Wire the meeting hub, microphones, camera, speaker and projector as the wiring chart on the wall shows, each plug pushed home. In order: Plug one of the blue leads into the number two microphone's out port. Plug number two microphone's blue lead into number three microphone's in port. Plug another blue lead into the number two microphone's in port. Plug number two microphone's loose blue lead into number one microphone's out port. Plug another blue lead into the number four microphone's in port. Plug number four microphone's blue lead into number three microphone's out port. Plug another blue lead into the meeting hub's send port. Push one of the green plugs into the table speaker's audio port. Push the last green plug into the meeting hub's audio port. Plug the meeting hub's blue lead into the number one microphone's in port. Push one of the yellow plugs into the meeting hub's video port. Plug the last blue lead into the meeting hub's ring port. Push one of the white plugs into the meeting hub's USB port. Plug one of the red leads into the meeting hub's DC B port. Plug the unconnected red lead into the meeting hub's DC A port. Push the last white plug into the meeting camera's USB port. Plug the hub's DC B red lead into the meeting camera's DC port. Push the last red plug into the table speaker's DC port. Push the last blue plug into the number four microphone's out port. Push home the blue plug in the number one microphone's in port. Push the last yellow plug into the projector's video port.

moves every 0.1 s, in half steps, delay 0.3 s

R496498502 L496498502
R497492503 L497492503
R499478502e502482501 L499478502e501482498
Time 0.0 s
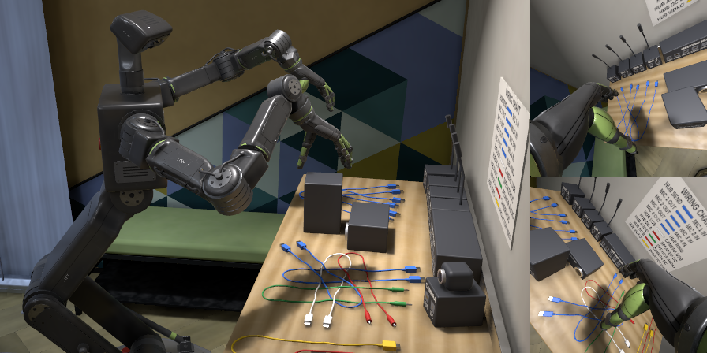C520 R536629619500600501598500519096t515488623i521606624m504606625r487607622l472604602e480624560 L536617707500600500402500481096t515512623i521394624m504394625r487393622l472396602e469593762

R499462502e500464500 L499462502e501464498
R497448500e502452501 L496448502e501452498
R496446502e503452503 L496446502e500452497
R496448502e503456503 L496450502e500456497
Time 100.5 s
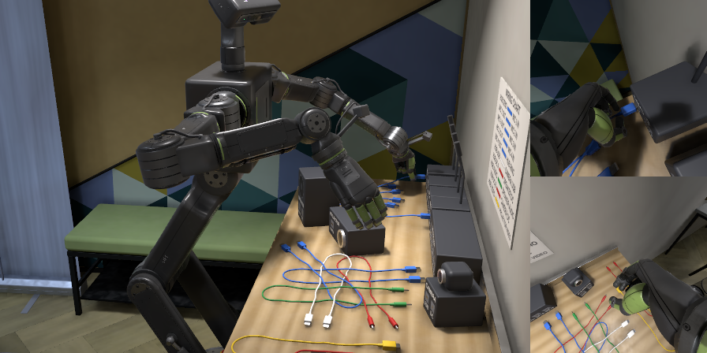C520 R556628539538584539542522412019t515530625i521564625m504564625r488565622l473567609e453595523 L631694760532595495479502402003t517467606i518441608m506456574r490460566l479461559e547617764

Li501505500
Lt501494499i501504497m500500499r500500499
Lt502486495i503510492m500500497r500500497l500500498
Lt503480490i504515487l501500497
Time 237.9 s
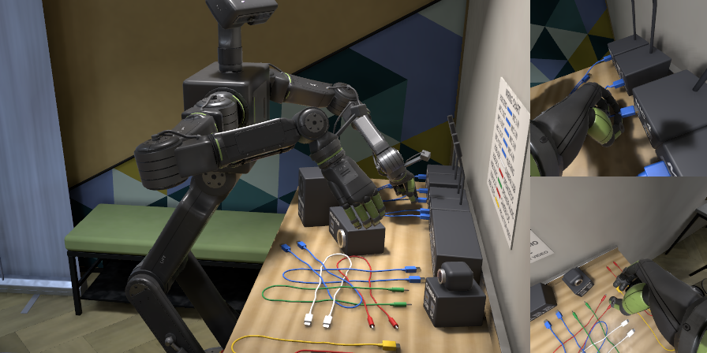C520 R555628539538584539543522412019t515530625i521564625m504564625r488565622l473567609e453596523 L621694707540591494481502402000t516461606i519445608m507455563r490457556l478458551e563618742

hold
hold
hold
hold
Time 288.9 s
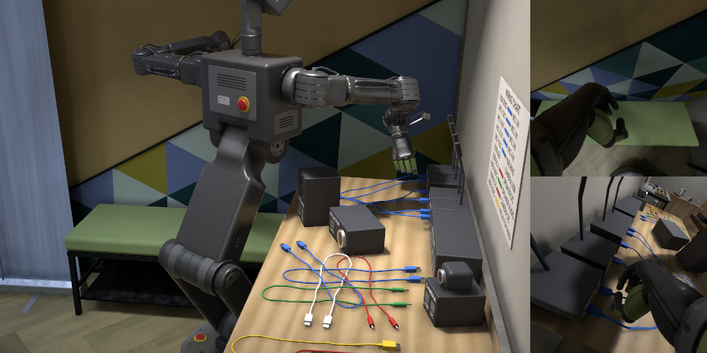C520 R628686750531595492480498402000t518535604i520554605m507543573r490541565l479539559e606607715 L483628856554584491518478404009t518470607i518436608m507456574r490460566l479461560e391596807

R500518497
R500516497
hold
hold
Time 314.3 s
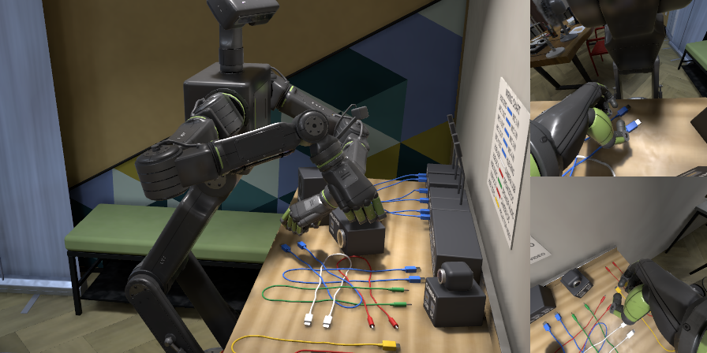C520 R555628537539583540542523412005t518532606i518562607m507543574r490541566l479539559e453600522 L524685636492591541599502515015t517474606i517432607m506456575r490460566l479461559e563633691

L500524500498516499500e478528483
L500518503e484522494
hold
L499498502
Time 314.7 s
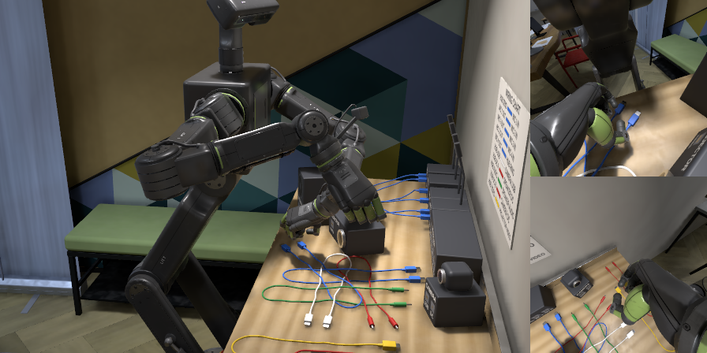C520 R555628537539583540542523412005t518532606i518562607m507543574r490541566l479539559e453600522 L524689634504591542599502485015t517474606i517432607m506456575r490460566l479461559e559633679

hold
hold
hold
hold
L503508515501500498500t500503500i500498500
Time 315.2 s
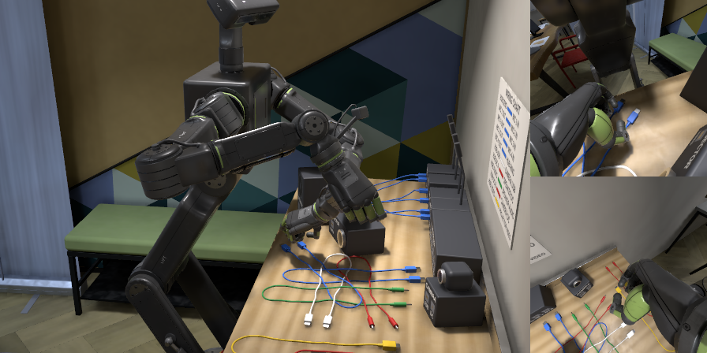C520 R555628537538583540542523412005t518532606i518562607m507543574r490541566l479539559e453600522 L525690635505591542599502484015t517474606i517432607m506456575r490460566l479461559e557636679

L505520528
L505530534
L504534532
L504534522e491524516
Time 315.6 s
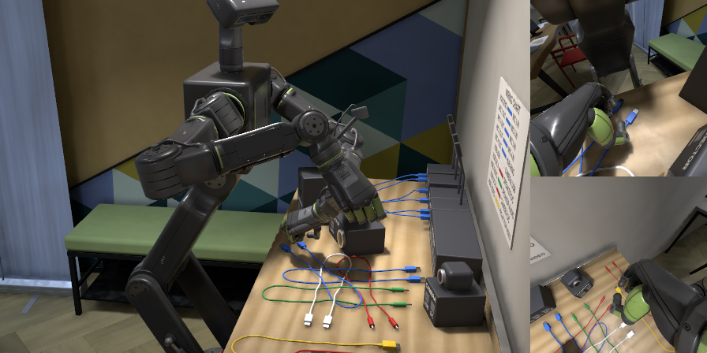C520 R555628537539583540542523412005t518532606i518562607m507543574r490541566l479539559e453600522 L525692636505590542599502484017t517476606i517431607m506456575r490460566l479461559e558636680

L501528508500496500500e488524508
L500518503501482498500
L502508501500466497500
L500502503498454499500
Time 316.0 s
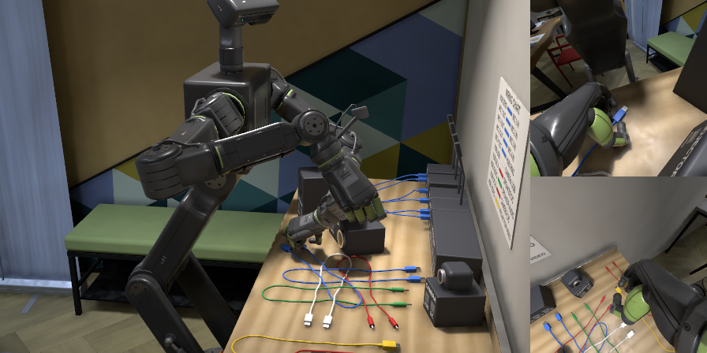C520 R555628537538583540542523412005t518532606i518562607m507543574r490541566l479539559e453600522 L526699642505590542599502484019t517477606i517430607m506456575r490460566l479461559e557639685

L502500504499450502500
L502500504499448502500
L500500503498450499500
L499502504498460499500
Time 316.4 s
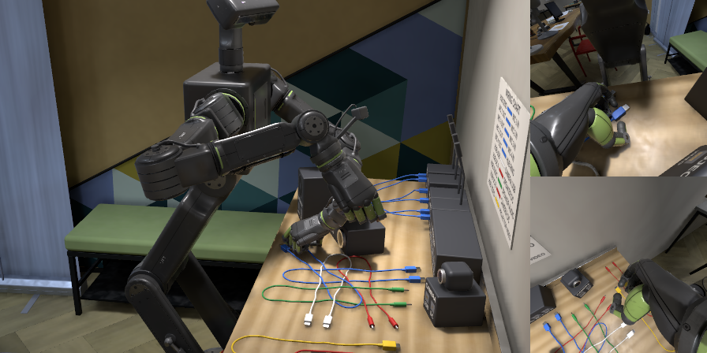C520 R555628537539583540542523412005t518532606i518562607m507543574r490541566l479539559e453600522 L526701642494590542599501511019t517477606i517430607m506456575r490460566l479461559e557642691

L500504503500474500500
L499504502500486500500
hold
hold
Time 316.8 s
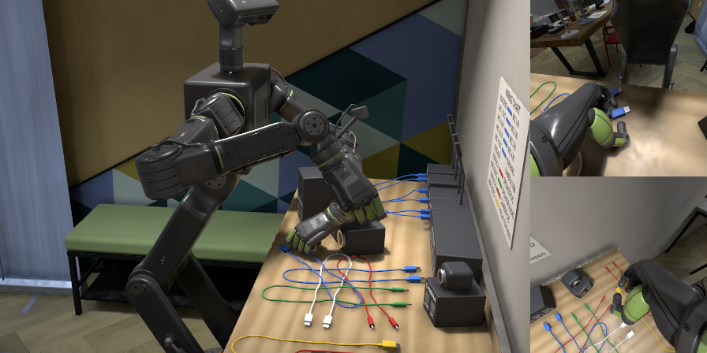C520 R555628537538583540542523412005t518532606i518562607m507543574r490541566l479539559e453600522 L526702642481591538590501543019t517477606i517430607m506456575r490460566l479461559e558644703

hold
hold
L499502504
L500504503
Lt499500501
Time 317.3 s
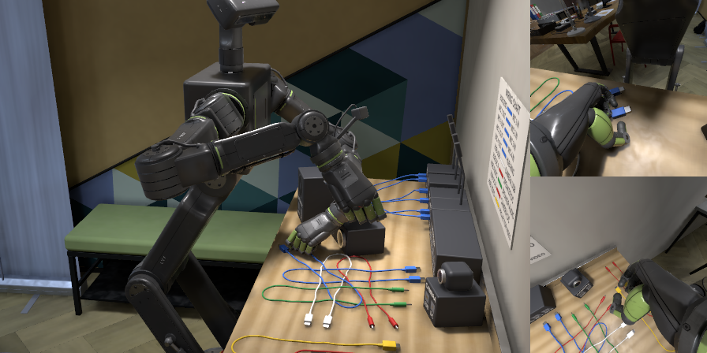C520 R555628537539583540542523412005t518532606i518562607m507543574r490541566l479539559e453600522 L526702642480591537589501546019t517477606i517430607m506456575r490460566l479461559e557645705

hold
hold
Lm500501500
hold
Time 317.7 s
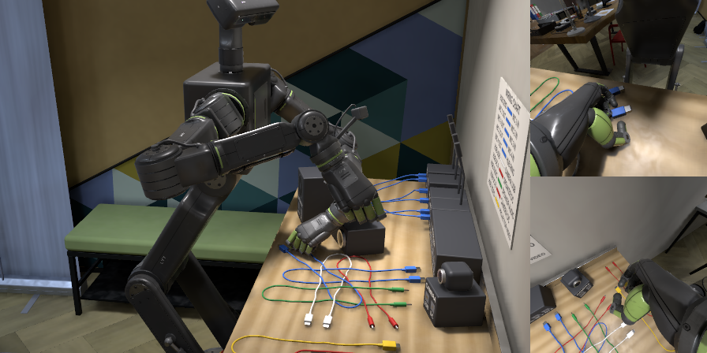C520 R555628537539583540542523412005t518532606i518562607m507543574r490541566l479539559e453600522 L526702642480591537589501546019t518477606i517430607m506456574r490460566l479461559e557645704

Lt498501501
Lm499500500
hold
Lt499496501i500505500m500499500
L495502503
hold
L492502503t500497500i501505500
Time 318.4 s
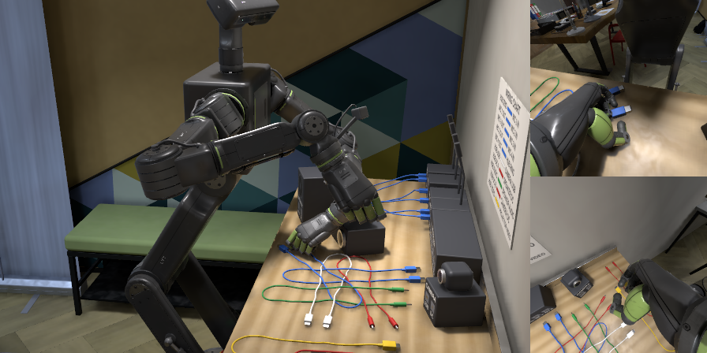C520 R555628537538583540542523412005t518532606i518562607m507543574r490541566l479539559e453600522 L526702642480591537589501546018t518477606i517430607m506457574r490460566l479461559e557645704

L492502503t500497500
L492502503i501505500
Lt499497500i500505500
Lt499496500i500505500
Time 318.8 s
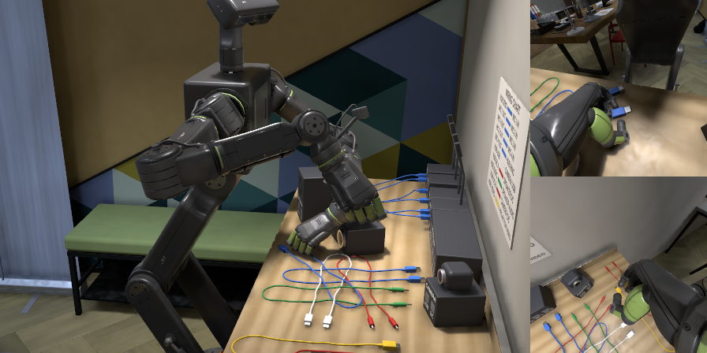C520 R555628537538583540542523412005t518532606i518562607m507543574r490541566l479539559e453600522 L526702642480591537589501546013t518474606i518435607m506456574r490460566l479461559e557645705

Li500505500
Li500501500
Lt500495498i501505497m500500499r500500499l500500499
Lt501489495i502511493m500500497r500500497l500500497
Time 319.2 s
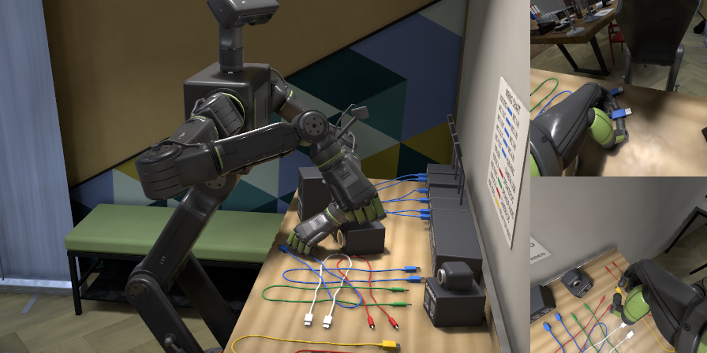C520 R555628537539583540542523412005t518532606i518562607m507543574r490541566l479539559e453600522 L525702642480591537589501546007t518470606i518441608m506456574r490460566l479461559e557645705

Lt501485492i503516490l501500497
Lm500500497r500500497
Lt501484491i504518489m500500497r500500497l501499498
Lm500500497l500500498
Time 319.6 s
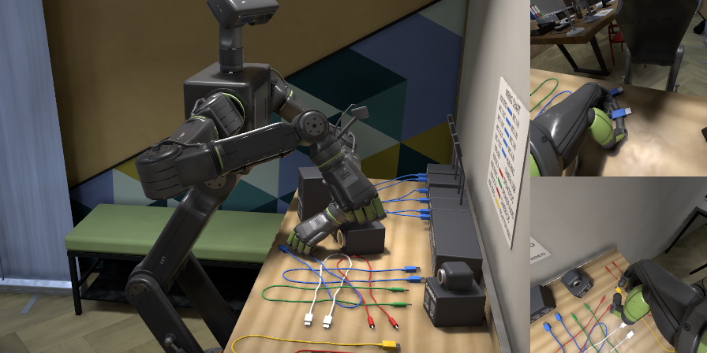C520 R555628537539583540542523412005t518532606i518562607m507543574r490541566l479539559e453600522 L525702642480591537589501546005t518468606i518441608m506456573r490460565l478461558e557645705

Lm500500497r500500497l500500498
Lm500500497r500500497l500500498
L500498500
L501484498500504500500m500500497r500499498l500499498
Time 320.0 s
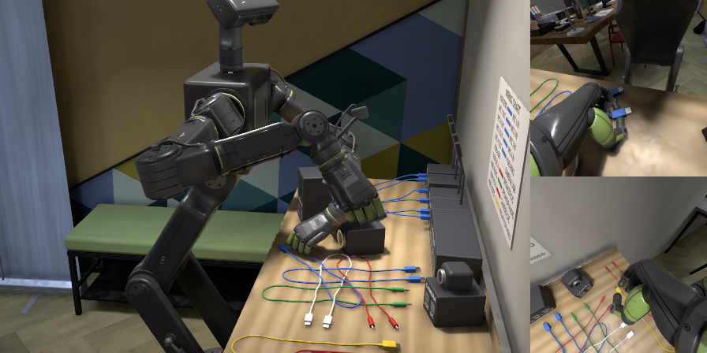C520 R555628537538583540542523412005t518532606i518562607m507543574r490541566l479539559e453600522 L525702642480591537589501546004t519468606i519441608m506456569r490460561l479460555e557645705

L504464495500508500500t500486492i503516490m500500497r500499498l500499498
L512442484498522499500t500490495i503512493
L521430470496538499500t499493496i501510495m500499498r499499498l500499498
L528428458494548498500i500510494l500499499
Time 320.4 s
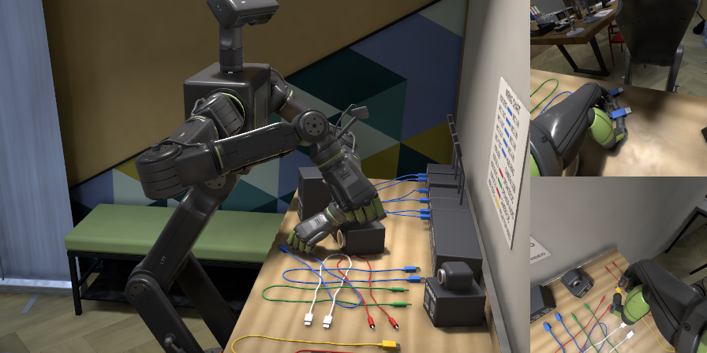C520 R555628537538583540542523412005t518532606i518562607m507543574r490541566l479539559e453600522 L525701642480591537589501545004t519468607i518441608m506456566r490460558l479460553e558645704

L532434457494554498500r499498499
L536444465494554500500t500493496e507442413
L541452474493556502500e505438425
L547460485492556501500
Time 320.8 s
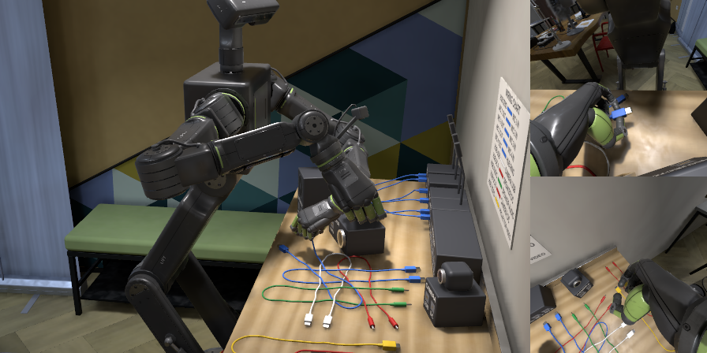C520 R555628537538583540542523412005t518532606i518562607m507543574r490541566l479539559e453600522 L530688635490592538598501522005t518468607i518441609m506455563r490459556l478458551e561637692

L551468496492554501500
L556474509493554502500
L559480517492554503500e509456487
L564484524490556505500e514450496
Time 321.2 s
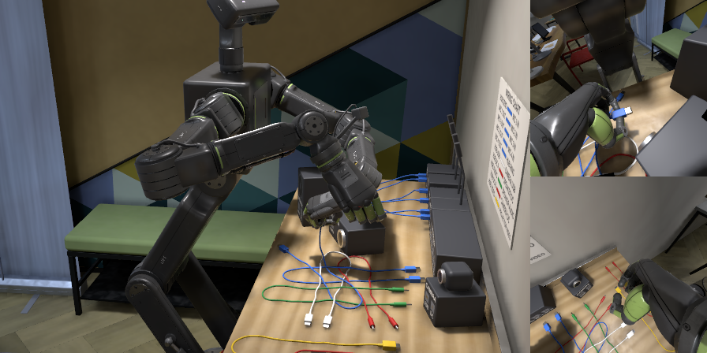C520 R555628537539583540542523412005t518532606i518562607m507543574r490541566l479539559e453600522 L539678629505594534598502481005t518468607i518441609m506455563r490457556l478458551e562625677

L567486529490556505500
L569490536492556506500
L572494542493556508500
L574498546495554509500
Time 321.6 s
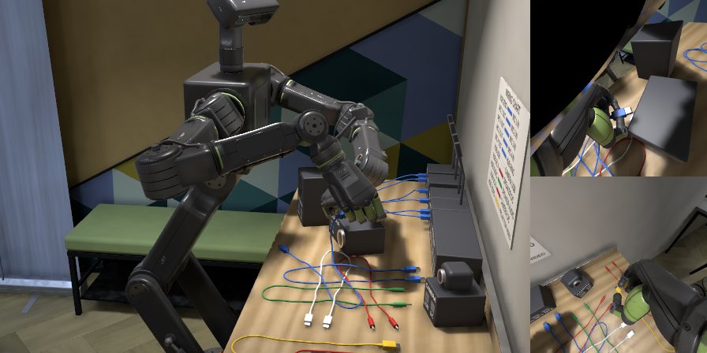C520 R555628537538583540542523412005t518532606i518562607m507543574r490541566l479539559e453600522 L553674631515596524583502444005t518468607i518441609m506455563r490457556l478458551e564616674

L574500546496556507500e517470533
L573502544496556505500e517456533
L574506546499556502500e515442526
L572512549500556497500t500491495i502512493e512440526
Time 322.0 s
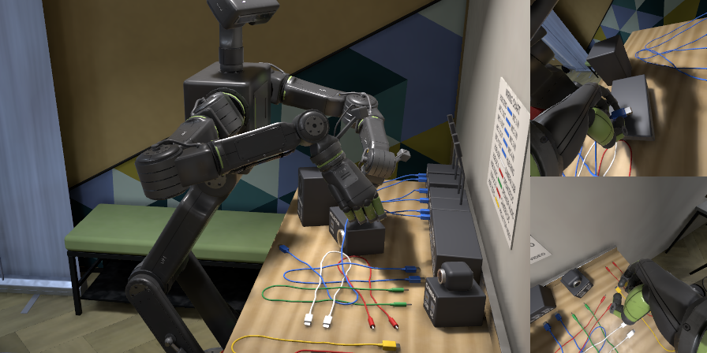C520 R555628537538583540542523412005t518532606i518562607m507543574r490541566l479539559e453600522 L569673638517598513553502415005t518468607i518441609m506455563r490457556l478458551e568610680

L566522549502554491500t501489494i503514492
L557538550500548479500t501487493i503515491
L544556546498540469500t501485491i504516489e506520539
Re500500500 L532564536496530470500t500484490i504518488e503536527
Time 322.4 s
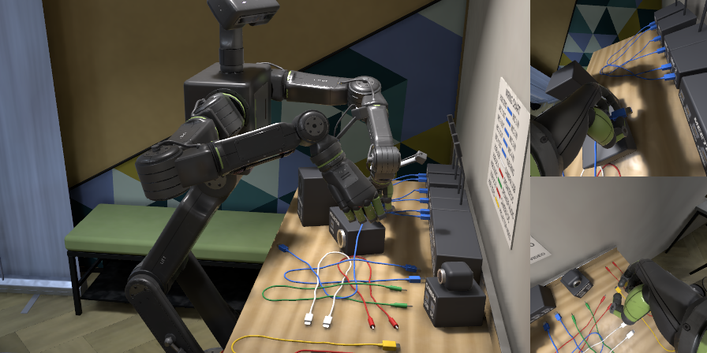C520 R555628537538583540542523412005t518532606i518562607m507543574r490541566l479539559e452600522 L585675647519598504514502401005t518468607i518441609m506455563r490457556l478458551e571599687

L524566524496520478500e500546516
L515556513498510487500t499485492i503516490e497554513
L509532505498504493500t499484491e495542506
L505518504t498488493i502513492e496522502
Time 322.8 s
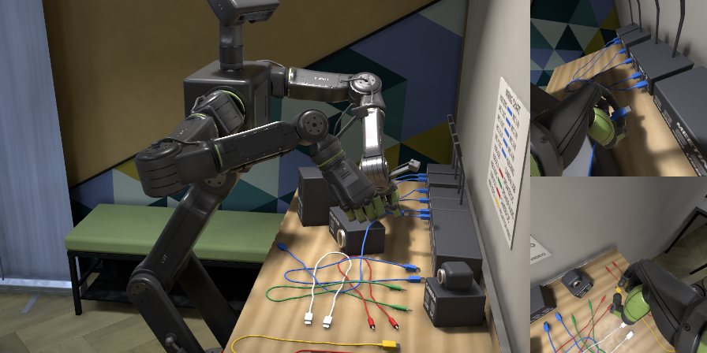C520 R555628537539583540542523412005t518532606i518562607m507543574r490541566l479539559e452599522 L597685656536593496484502401005t520468607i518442608m506455563r490457556l478458551e573601695

Lt499488493i501514491e498508496
L500500503t500489494i500513492
Lt501492496i497509495
hold
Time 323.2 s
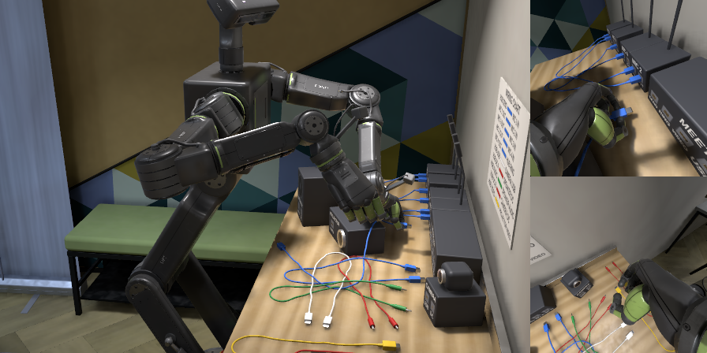C520 R555628537539583540542523412005t518532606i518562607m507543574r490541566l479539559e452600522 L599694657541591493479502402004t519468607i521442609m506455563r490457556l478458551e572609697

Li498510495
hold
hold
hold
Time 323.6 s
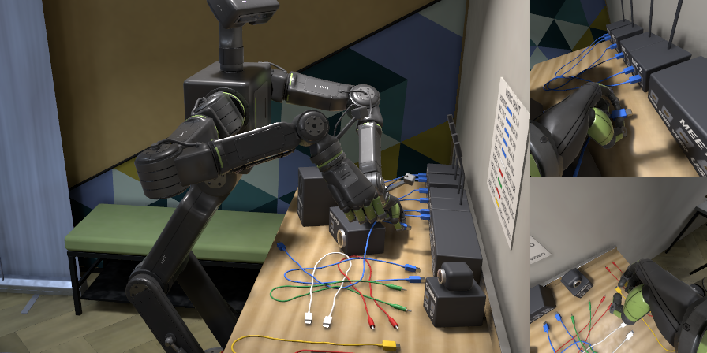C520 R555628537539583540542523412005t518532606i518562607m507543574r490541566l479539559e452600522 L600694657541591493479502402004t517467607i520442609m506455563r490457556l478458551e572609697

hold
hold
hold
hold
